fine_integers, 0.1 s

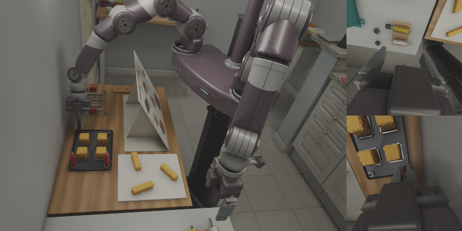R 531 -218 53, 13 29 -95, 92 -40 0, 15. L 345 404 226, -1 0 -100, -40 -92 1, 94. Base. Camera 753 641 822, -51 -61 -61, -83 54 15
53139,-21849,5257,-24631,-16078,-3973,1486,34546,40425,22584,30698,-6461,-124,9400,0,0,0

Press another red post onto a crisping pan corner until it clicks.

53090,-21974,5648,-24597,-16048,-4006,0,34433,40375,22653,30703,-6457,-101,9400,-3,1,0
